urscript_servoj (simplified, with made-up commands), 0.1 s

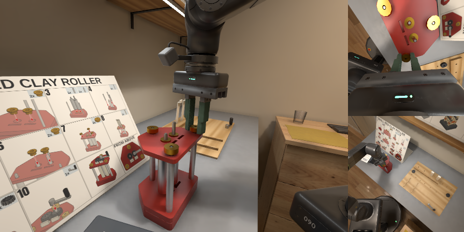R joints 16 22 95 0 63 -51, 441 -176 169, 0 0 -100, 57 -82 0, 23. Torso joints 424. Base. Camera 561 150 291, -20 -94 -28, -98 19 4
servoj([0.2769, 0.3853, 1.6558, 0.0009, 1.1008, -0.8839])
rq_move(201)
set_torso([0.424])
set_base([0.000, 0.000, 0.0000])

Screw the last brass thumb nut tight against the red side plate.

servoj([0.2780, 0.3846, 1.6589, 0.0022, 1.0990, -0.3447])
rq_move(254)
set_base([0.000, 0.000, 0.0002])
